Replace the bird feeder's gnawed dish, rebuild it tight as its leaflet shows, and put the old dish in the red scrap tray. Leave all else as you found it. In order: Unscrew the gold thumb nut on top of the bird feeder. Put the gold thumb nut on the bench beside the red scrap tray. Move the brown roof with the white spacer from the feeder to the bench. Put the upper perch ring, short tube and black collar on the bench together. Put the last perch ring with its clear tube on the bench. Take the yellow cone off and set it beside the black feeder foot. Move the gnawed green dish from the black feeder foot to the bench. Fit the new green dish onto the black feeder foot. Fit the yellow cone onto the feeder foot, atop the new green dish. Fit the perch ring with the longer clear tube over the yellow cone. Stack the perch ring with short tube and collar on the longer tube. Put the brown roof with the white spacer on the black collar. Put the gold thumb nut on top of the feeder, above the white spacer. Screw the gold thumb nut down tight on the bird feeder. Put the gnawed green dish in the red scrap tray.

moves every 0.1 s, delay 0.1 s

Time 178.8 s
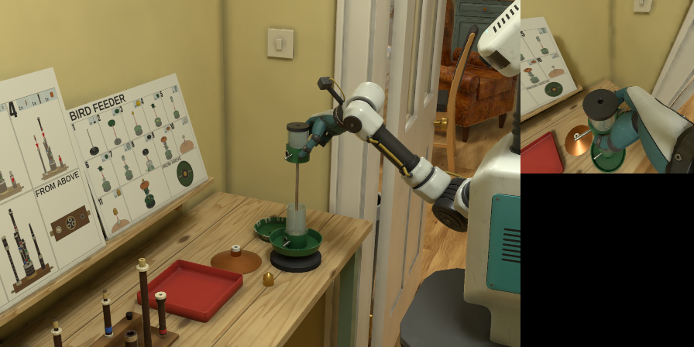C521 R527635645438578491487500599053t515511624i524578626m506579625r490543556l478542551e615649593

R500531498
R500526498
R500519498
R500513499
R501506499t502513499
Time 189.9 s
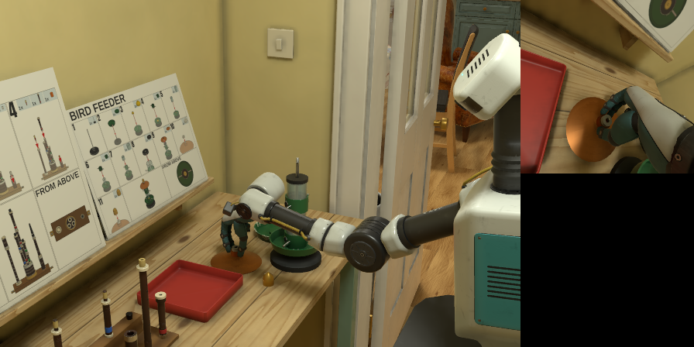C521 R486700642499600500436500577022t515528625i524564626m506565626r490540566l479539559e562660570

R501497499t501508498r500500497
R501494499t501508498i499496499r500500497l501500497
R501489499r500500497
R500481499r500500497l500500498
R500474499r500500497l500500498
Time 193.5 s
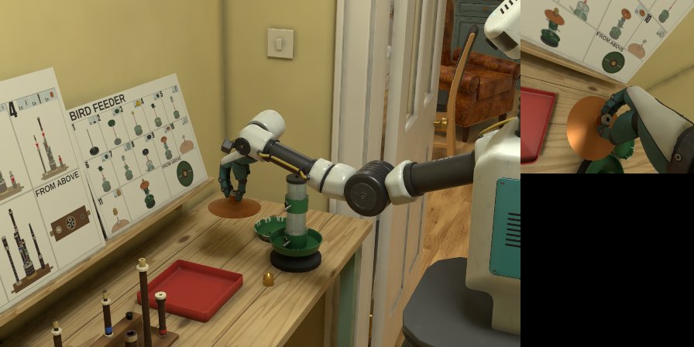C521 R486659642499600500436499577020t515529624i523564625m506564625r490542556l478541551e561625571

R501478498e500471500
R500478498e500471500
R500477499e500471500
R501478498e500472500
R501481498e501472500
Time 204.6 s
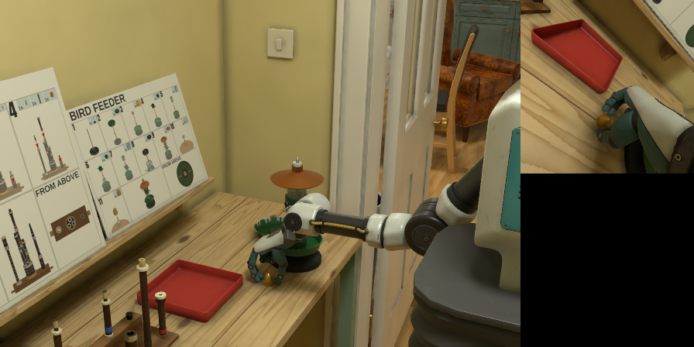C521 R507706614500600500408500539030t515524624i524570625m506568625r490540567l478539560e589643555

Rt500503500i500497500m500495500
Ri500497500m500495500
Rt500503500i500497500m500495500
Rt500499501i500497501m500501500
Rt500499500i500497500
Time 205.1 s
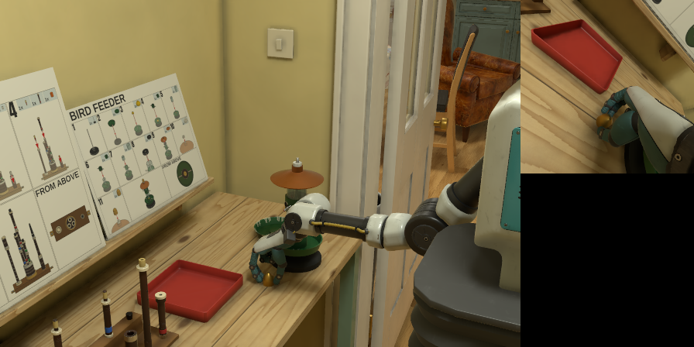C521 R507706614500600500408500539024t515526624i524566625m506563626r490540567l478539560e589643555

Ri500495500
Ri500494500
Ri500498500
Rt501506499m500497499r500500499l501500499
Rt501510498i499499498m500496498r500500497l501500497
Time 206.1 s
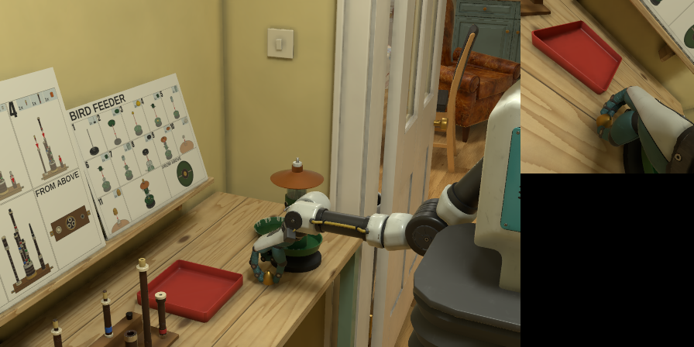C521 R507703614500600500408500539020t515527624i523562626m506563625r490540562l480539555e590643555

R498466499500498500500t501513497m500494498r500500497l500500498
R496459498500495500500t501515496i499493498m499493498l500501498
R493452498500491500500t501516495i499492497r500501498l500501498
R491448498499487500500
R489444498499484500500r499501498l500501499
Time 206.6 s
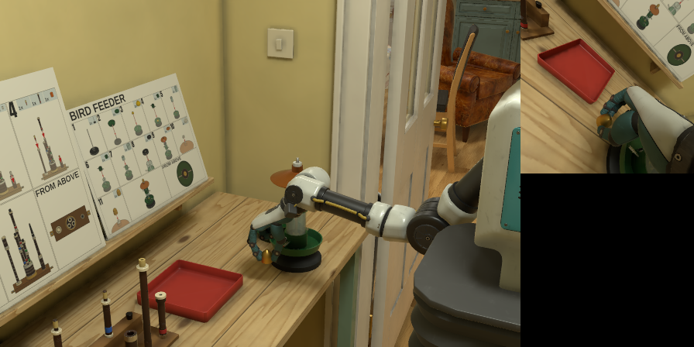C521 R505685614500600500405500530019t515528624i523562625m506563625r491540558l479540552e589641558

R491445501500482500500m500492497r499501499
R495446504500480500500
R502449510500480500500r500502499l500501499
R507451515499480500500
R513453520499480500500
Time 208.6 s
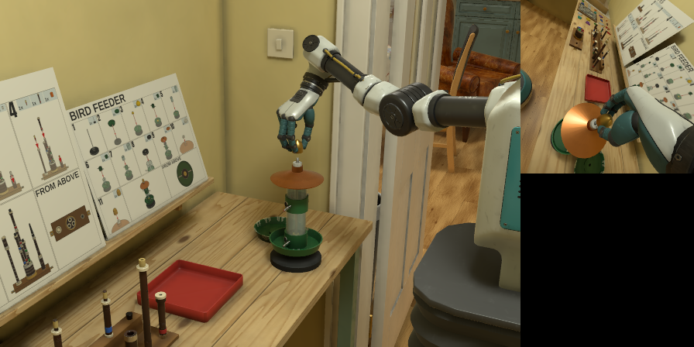C521 R525630645501600499421500438019t514528624i524562625m506563625r490543556l478542551e581592595

hold
hold
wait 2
R502498496
hold
hold
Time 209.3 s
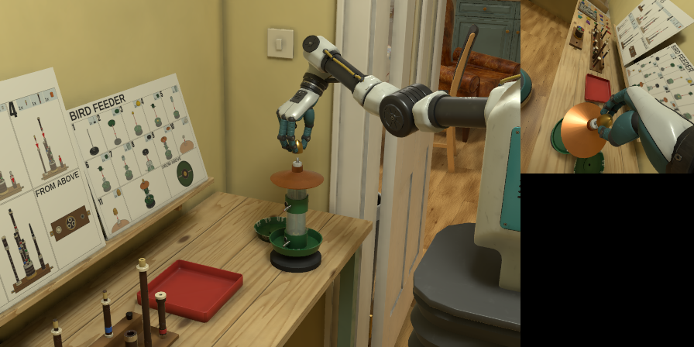C521 R525630645501600500421500438019t514528624i524561625m506563625r490543556l478542551e582594595

hold
R501500497
R501504496
R501506496
R501506497
R501504498
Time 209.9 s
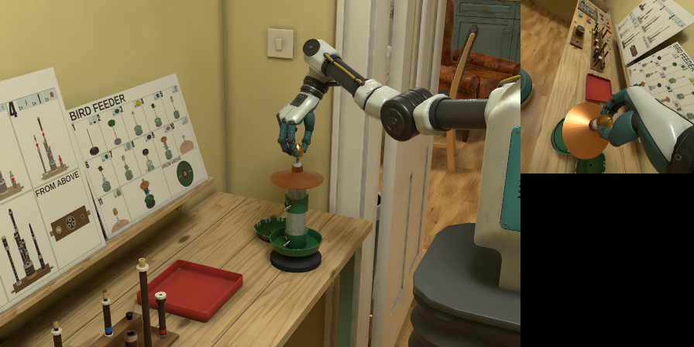C521 R525633645501600499421500438019t514528624i524561625m506563625r490543556l478542551e582595595

R501504497
R501503497
R501503497i499493498m500491496
hold
hold
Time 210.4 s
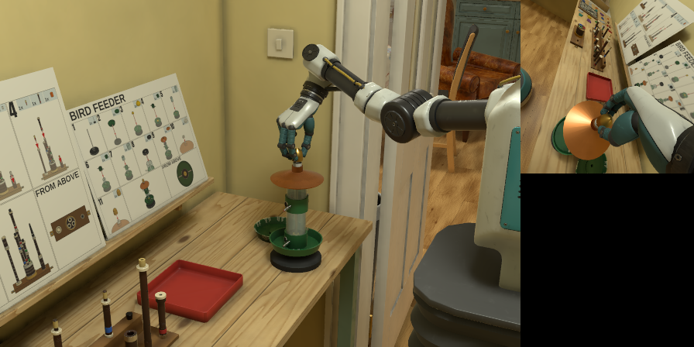C521 R525636644501600499421500438019t514528624i524561625m506563625r490543556l478542551e582596595

hold
R501499498
R501499498500502500500
R501499498500510500500
R501499498500519500500
R501499498501528500500
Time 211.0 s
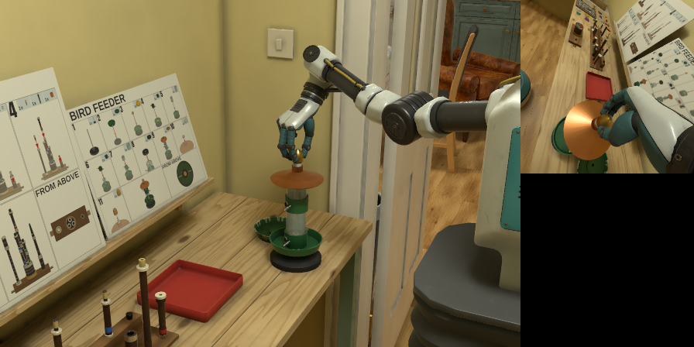C521 R525636644501600499416500445019t514528624i524561625m506563625r490543556l478542551e586602595

R501499498500536500500
R501499498500542500500
R501499498500547500500t503516495i499494498
R500499498500551500500
R500499498500555500500
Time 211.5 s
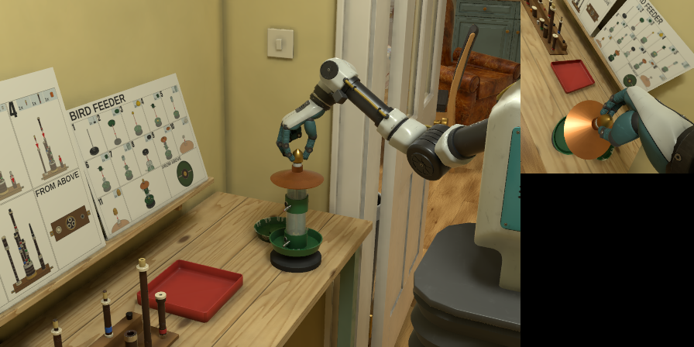C521 R525636645500600499401501511019t514528624i524561625m506563625r490543556l478542551e600621590

R500499498500556500500
R500499498501556500500
R501499498501556499500
R501499498500556499500
R501499498500557499500
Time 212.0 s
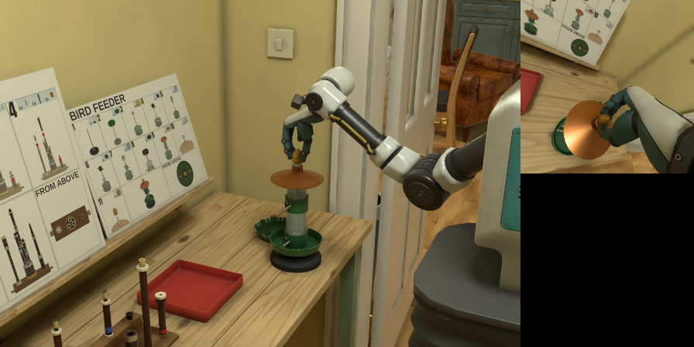C521 R525636645499600500453500588019t514528624i524562625m506563625r490543556l478542551e587628576

R501499498500557499500
R501499498500557498500
R501499498500554498500
R501499498500550499500
R501498498500545499500
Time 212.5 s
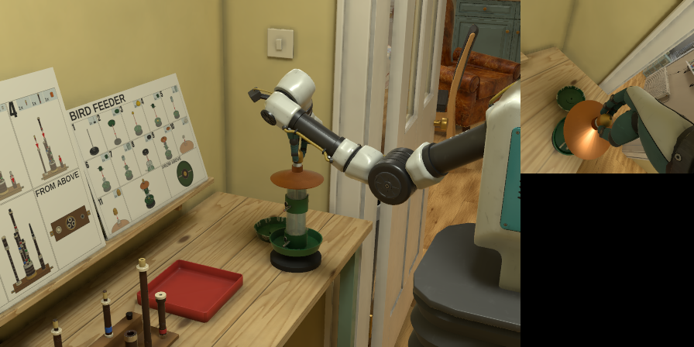C521 R525636645499600501545500589019t515528624i524562625m506563625r490543556l478542551e568615571

R501498498499537499500
R501498498500526500500
R501498497500513500500
hold
hold
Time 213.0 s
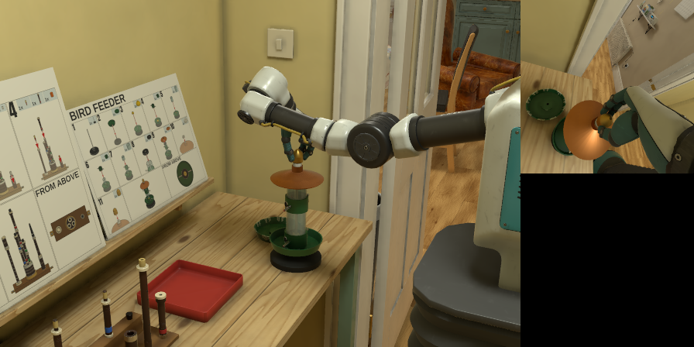C521 R525636645500600501581500558019t515528624i524562625m506563625r490543556l478542551e561601573

Rt501512497i499494498m500493497
R501497497500498500500t500505499i500498499m500497499
R501497497500487500500t500499500i500501500m500501500
R501497497500474500500t500497500i500503500m500503500
R501498497500462501500t499495500i500504500m500505500
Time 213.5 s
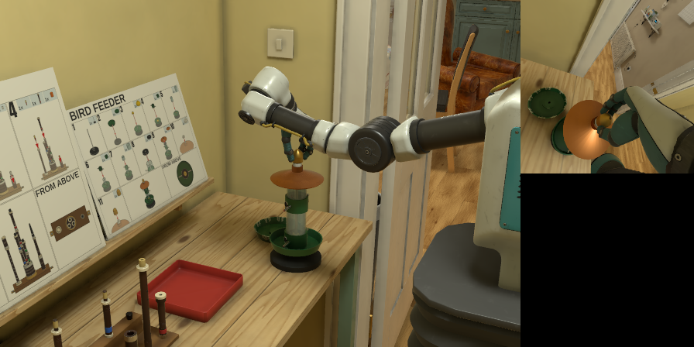C521 R525636645500600500570500572023t516526624i524564625m507565625r490543556l478542551e564608572

R501498498500455501500t499491500i499510500m500509500r500499504l500499501
R501498499500450500500t499495500i499510500l500498505
R501498500501447500500i499506500r500497504l500499504
R501498499500445500500i500501500r500499505l501499506
R501498499500444500500r500499505
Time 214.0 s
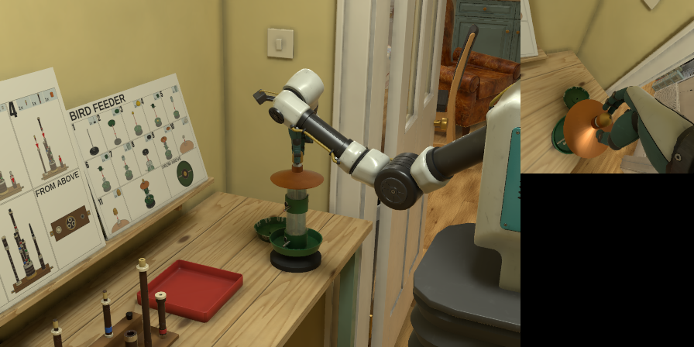C521 R526636645500600500491500600040t515520624i523575625m507574625r490540562l478540556e580626573

R500497499500444500500i500499500r500501503l501499503
R500498498500444501500i500499500r500500502l500500502
R500498498500443501500l500500501
R501498499499444501500
R501498499499444500500
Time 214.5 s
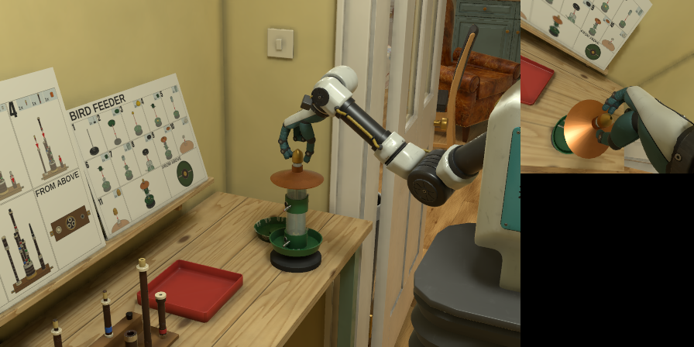C521 R525636644501600500412500547039t515520624i524573625m507574625r490540566l479539559e598625586

R501497499499446501500
R500497499499450501500
R501497500499454501500
R500498499499458500500
R501498498500465500500
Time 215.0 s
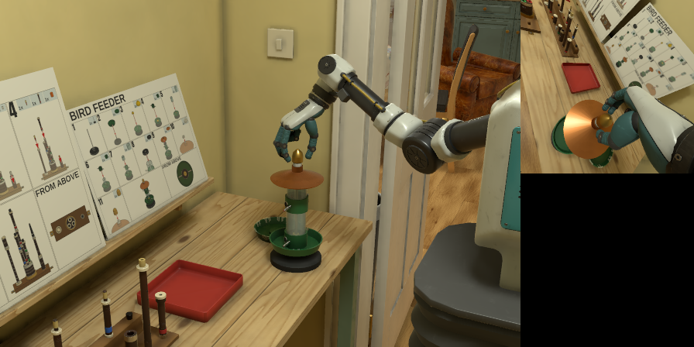C521 R525636645500600500407500464039t515520624i524573625m507574625r490540566l479539559e591608594

R501497498500470500500
R502497498500480500500
R501497497500490500500
hold
hold
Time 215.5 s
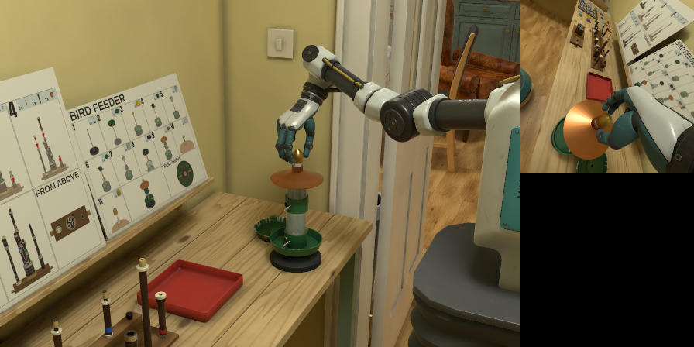C521 R525636645500600499421500438039t515520624i524573625m507574625r490540566l479539559e582595595

R501497497i500499500m500499500
Rt500504500i500495500m500496500
R501497497
Ri500495500m500496500
Rt500503500i500495500m500496500
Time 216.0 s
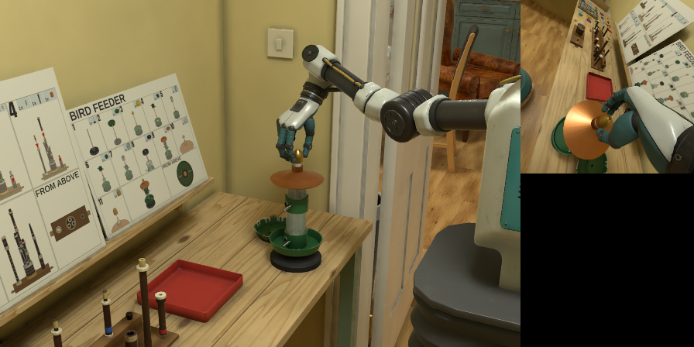C521 R525636645501600499421500438031t515523624i524568625m507570625r490540566l479539559e582596595

Rt500503500i500495500m500496500
Rt500503500i500495500m500496500
Rt500503500i500495500m500496500
R501498497500501500500t500503500i500499500m500496500
R501498498500510500500t500499500m500495500
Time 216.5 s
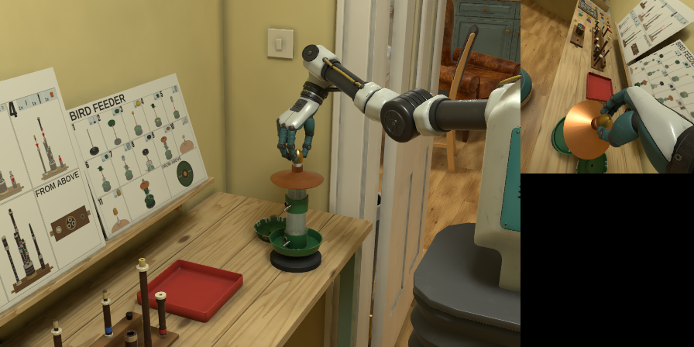C521 R525636645501600499421500439023t515526624i524563626m507564625r490540566l479539559e582596595

R501498498500519500500t501504499i499496499m500499499
R502498498501527500500t501511497i499493498m499497498r500500498l500500498
R502498498500535500500t502518495i499490497m499494497r500500497
R501498498500541501500m499493497r500500497l501500497
R501498498500547501500t503516496m500492497r500500497
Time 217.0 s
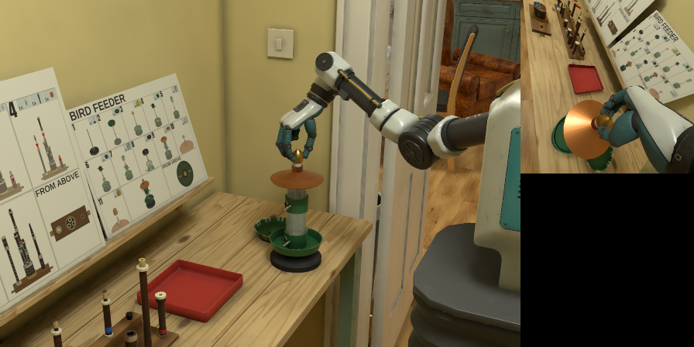C521 R525636645500600499401500484020t514528624i524562625m506564625r490540563l479539557e596614593

R501498497500550500500r500500497l501501498
R500498497500554500500i498490497r500500497l500501498
R500498497500555500500r500500497l500500498
R500498498500556500500l500500498
R500498498500556499500r500501498l500501498
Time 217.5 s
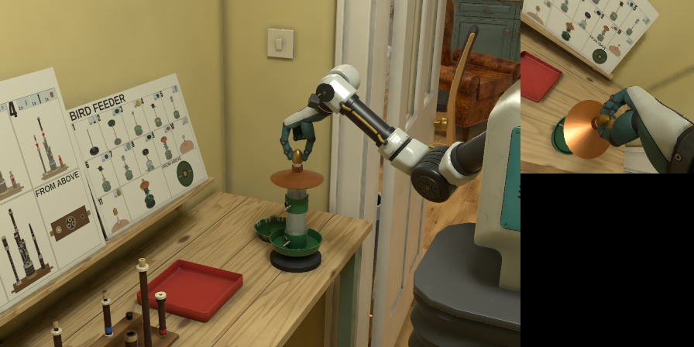C521 R525636645499600499428500569020t514529624i524562626m506564625r490540559l479540554e596627583

R501498497500557499500
R501498497500557499500
R501498497500556499500r499501498l500501498
R501498497500556498500
R500498497499555498500
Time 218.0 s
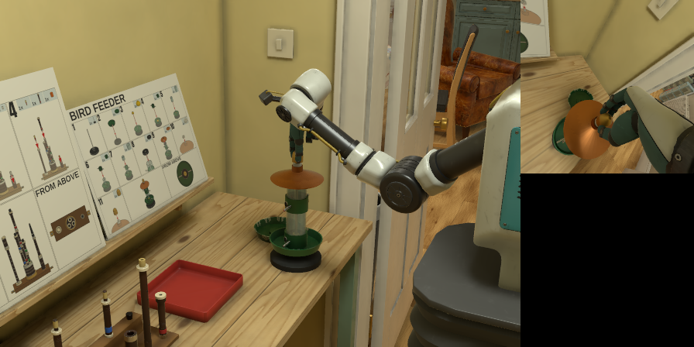C521 R526636645498600500518500598020t515529624i525562626m506564625r490542556l478542551e575623571

R500498497499552499500r500502499
R501498497500547499500
R500498497500539499500
R501498497500527499500
R501497497499513500500
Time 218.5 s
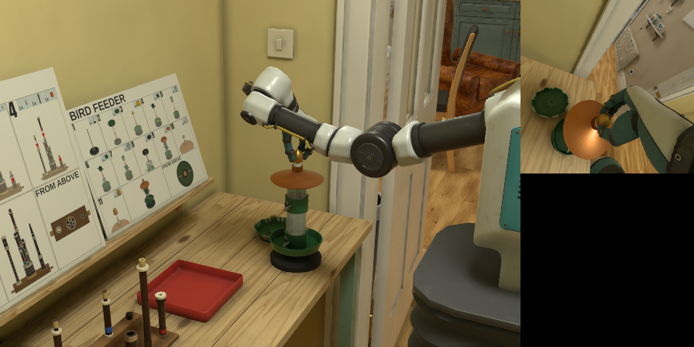C521 R525636645500600501579500561019t515528624i524562626m506564625r490543555l478542551e562603573

R501497497499504500500
hold
hold
Rt501512497i498492498m500494498
R500498497500497500500t500505499i499497499m500498499
R500498497500487500500t500499500i500501500m500501500
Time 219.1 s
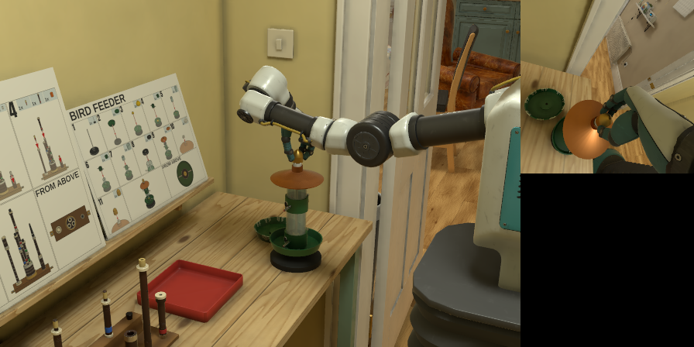C521 R525636645500600500581500559020t516528624i524563626m507564625r490543555l478542551e561602573

R500498497500474500500t500497500i500503500m500503500
R501498498500462500500t500495500i500504500m500504500
R501498498500454500500t499494500i499507499m500505500r500499502l500499501
R501498499500450500500t499498500i499506499r500498506l501498505
R501498499500447500500i499503499r500498504l500498504
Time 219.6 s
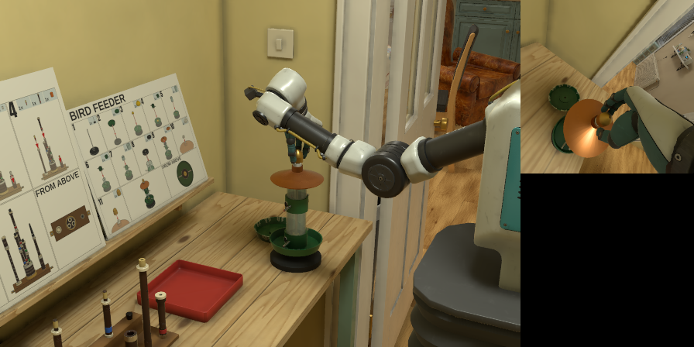C521 R525636644500600500529500596033t515522624i524571625m507570625r490542558l478541552e572621571

R501498499500444501500i500499500r500499506l501499506
R501498499500444501500r500499505
R501498499500444501500r500499505l501499504
R500498498500444500500r500500502l500500502
R500498498500444500500r500500501l500500501
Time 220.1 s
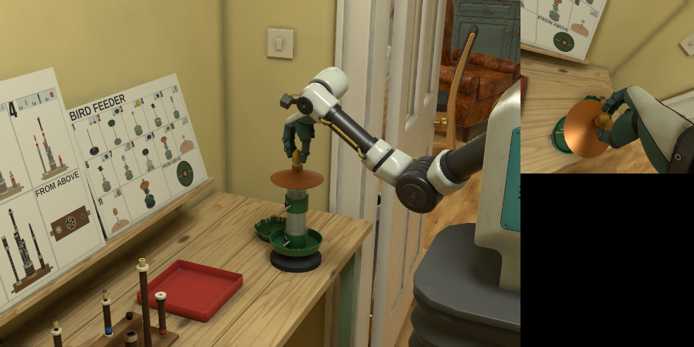C521 R526636644500600500437500578032t515523624i524570625m507571625r490540565l479539559e592628580

R500498499500443501500
R501498499499445501500
R501497499499446501500
R501497499499450501500
R501497499499454500500
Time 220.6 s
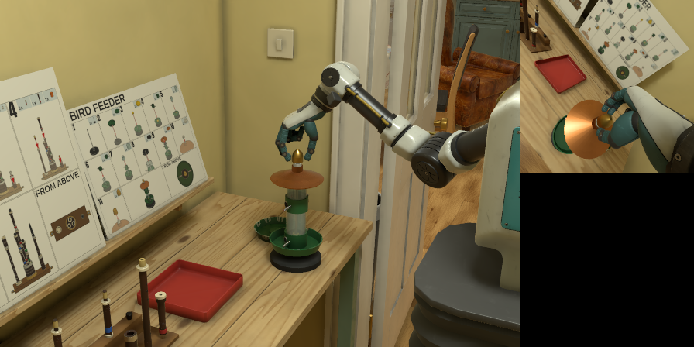C521 R525636644500600500400500494032t515523624i524570625m507571625r490540566l479539559e597616592

R501498499499458500500
R500498498499464500500
R501497498500470500500
R501497497500479500500
hold
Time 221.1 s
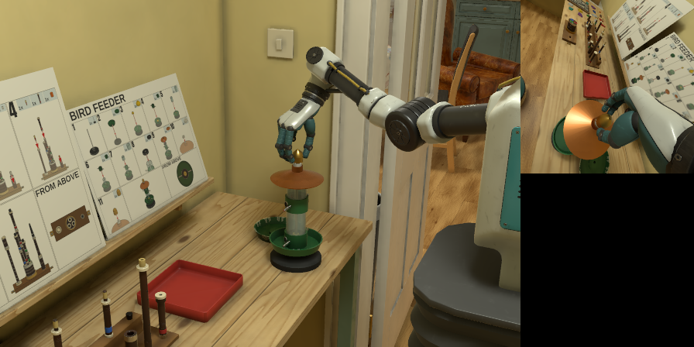C521 R525636645501600499420500440032t515523624i524570625m507571625r490540566l479539559e583597595

hold
R502498498501500500500
hold
hold
R500498498t500504500i500495500m500495500
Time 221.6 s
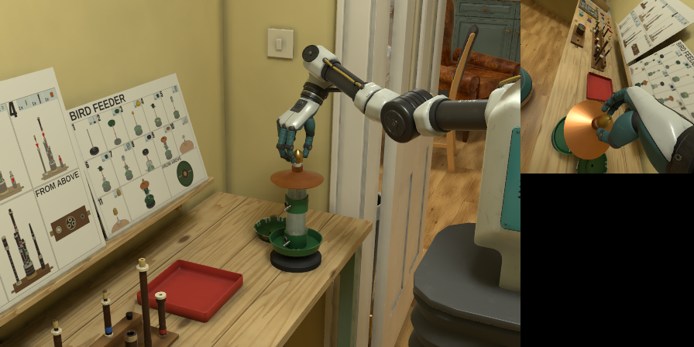C521 R526636645501600500422500438032t515523624i524570625m507571625r490540566l479539559e582596595

hold
Rt500504500i500495500m500495500
R501498498t500499500i500495500m500495500
Rt500498500i500495500m500495500
R501498498500501500500i500499500m500498500
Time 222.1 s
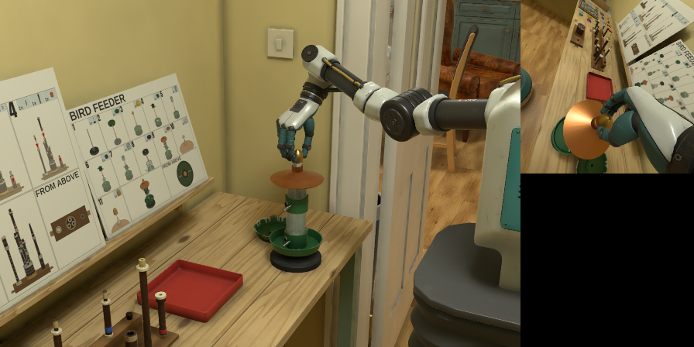C521 R525636645500600500421500438024t515525624i524563626m507563626r490540566l479539559e581595595

R502498498500509500500t500506499i499498499m500498499
R502498499500517500500t501513497i499496498m499496497r500500497l500500497
R502498498500524500500t501517496i499493498m499493497l501500497
R502498498500532500500i499492498r500500497
R501498498500539500500t501509498i499494498m500494498r500500497l501501498
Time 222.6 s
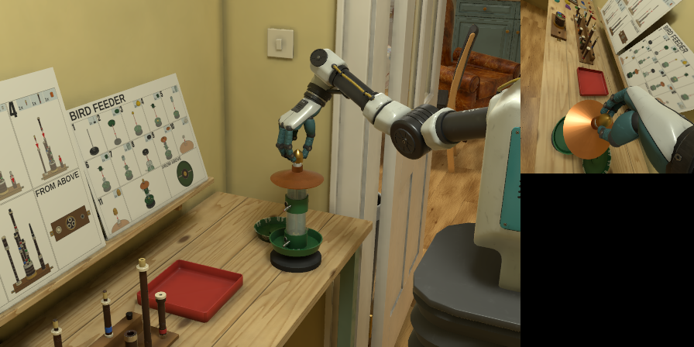C521 R525636645501600499406500466020t514528624i524563625m506563625r490540563l479539557e591609594

R501498498500543500500t502510498i499494498l500500498
R501498497501548500500t503512497i499493498m500493497r500500497l500500498
R501498497501552500500t503515496i498492497m500491496r500500497l500500498
R500498497500556500500t503514496l500501498
R500498498500557500500r500501498l500501498
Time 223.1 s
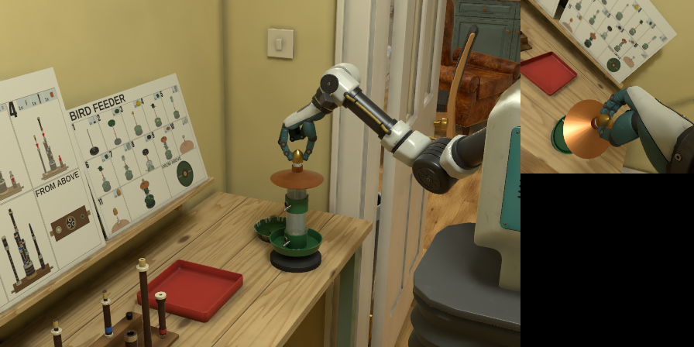C521 R525636645500600499412500548020t514528624i523563625m506563625r490540559l479540553e599625586

R500498498500557500500l500501498
R500498497500557500500
R500498497500557499500m499492497r499501499l500501499
R500498497500556499500
R500498497500556498500
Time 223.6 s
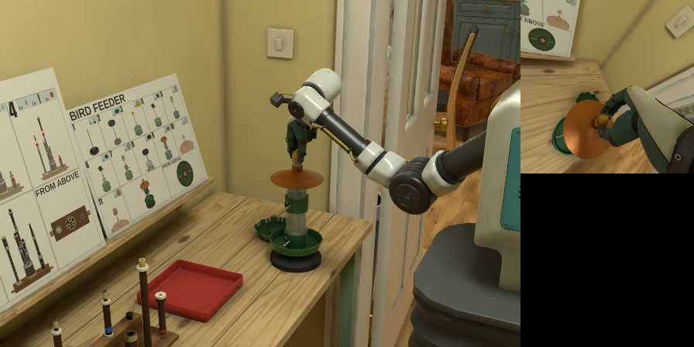C521 R526636645498600499492500600020t515528624i523563625m506563625r490542557l478542551e580627573

R500498498500555498500r500501499
R500498498500551499500
R500497497500548499500
R500497497500540499500
R500497498500532499500
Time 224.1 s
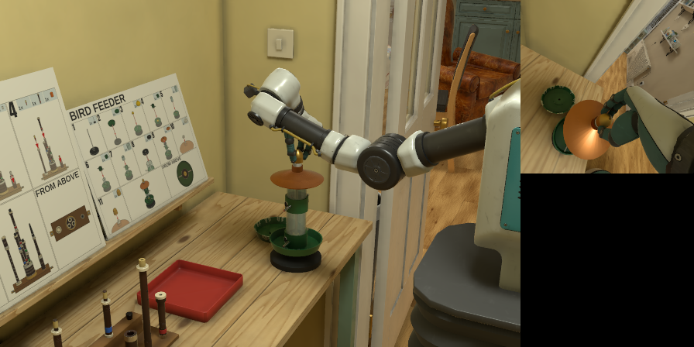C521 R526636645499600501570500571020t515528624i523563625m506563625r490542556l478542551e564609572

R500497497500519499500
hold
hold
Rt501509498i500494499m500495498r500501499
hold
hold
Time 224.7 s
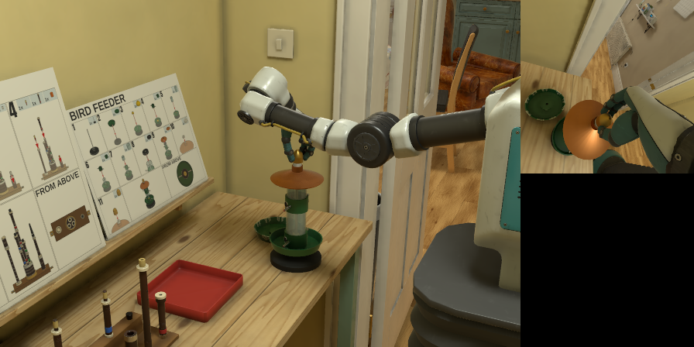C521 R526636645500600501581500559020t515528624i524563625m506563625r490543556l478542551e561602573

Rt501507499i499495499m500496499
R500498498500498500500t500502500i499499500m500498500
R500498498500487500500t500499500i500501500m500501500
R500498498500474500500t500497500i500503500m500503500
R501499498500462500500t500495499i500504499m500504499
R501498499500455500500t500497500
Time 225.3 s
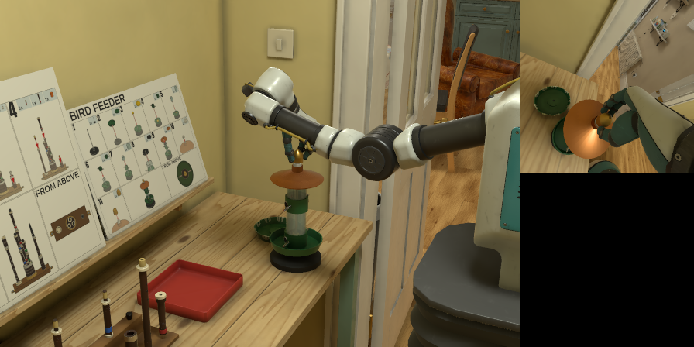C521 R525636645500600500559500581027t515525624i524567625m506567625r490543556l478542551e566613571

R502498499500451500500t500499500
R502498499500447500500i500502500m500502500r500499502l500499501
R501498499500445500500r500498504l500499504
R500498499500444500500r500498507l500499503
R500498499500444501500i500501500l501499505
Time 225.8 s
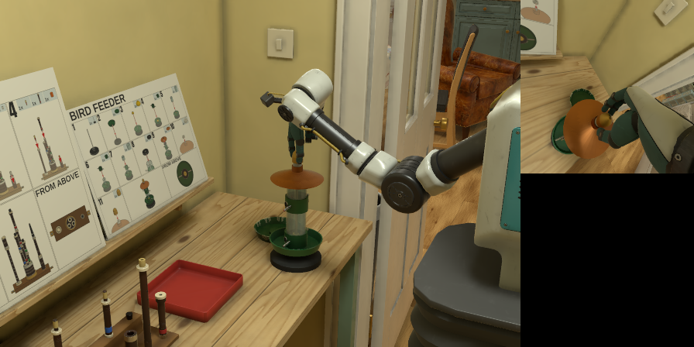C521 R525636645500600500471500596031t515524624i524570625m506570625r490541560l478541554e584628575

R501498498500443501500
R501498498500444501500r500500502l500500503
R501498498499443500500r500500502l500500502
R500497499499444500500r500500502
R500497500499446501500r500500502
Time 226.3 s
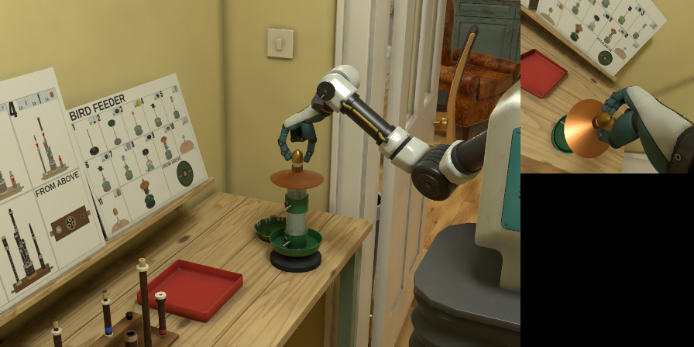C521 R526636645501600500404501529031t515524624i524570625m506570625r490541565l478540558e599622589

R500497499499450501500l501499501
R501497499499456501500
R501497499499459500500
R501498499499464500500
R500497498500471500500
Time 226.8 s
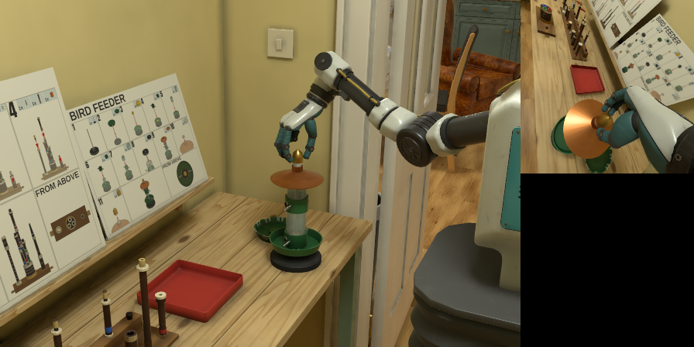C521 R525636645500600499411500454031t515524624i524570625m506570625r490541566l479539559e587604595

R501498497500479500500
hold
hold
R502498498501500500500
hold
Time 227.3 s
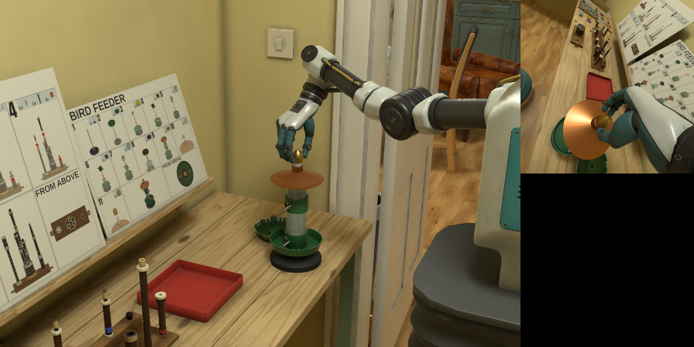C521 R525636645500600499422500438031t515524624i524570625m506570625r490541566l479539560e581595595

Rt500504500i500497500m501496500
R501497497500500500500i500496500
R501497496m500496500
Rt500503500i500496500m500496500
R502498497t500499500i500496500m500496500
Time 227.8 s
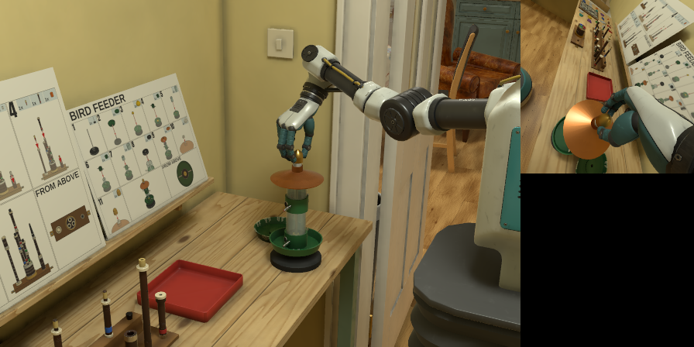C521 R525636645500600499422500438024t515526624i524566625m506565625r490541566l479539560e582595595

Ri500496500m500496500
R502498497500501500500i500496500m500501500
R502498498500508500500t501506499i499499500m500498499
R502498498500517500500t501513498i499497499m500495498r500500497l500500498
R502498498501525500500t501513497i499496498m500494498
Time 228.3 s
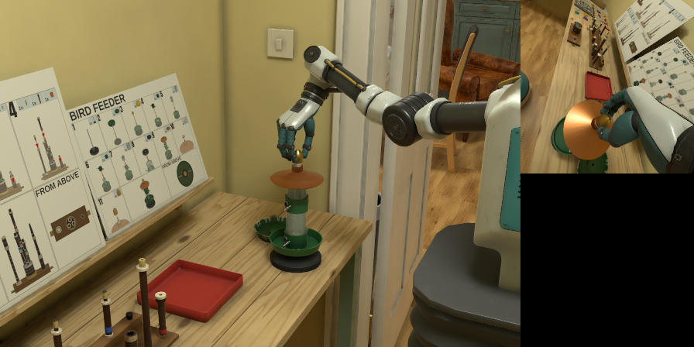C521 R525636645500600499415500447021t515527624i524563625m507564625r490541565l479539559e586601595

R501498498501533500500i499495498r500500497l501500497
R501498498500540500500t502511497i499494498m499492497r500500497
R501498498500545501500t502513497i499493498m499491497l501501497
R501498498500550500500t502514496r500500497
R501498498500553500500m500491496r500500497l500500498
